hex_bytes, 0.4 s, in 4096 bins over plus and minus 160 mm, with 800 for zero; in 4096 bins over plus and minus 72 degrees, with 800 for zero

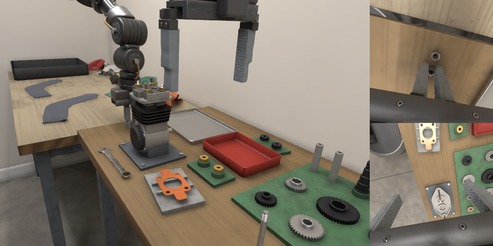R 36 73 356, 0 100 0, 84 0 55, 110. L -166 325 796, 0 100 0, 84 0 55, 12. Base. Camera 339, 1 37 93, 100 -3 0

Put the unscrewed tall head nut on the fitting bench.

800800800800800800000800800800800800800C9C800800800
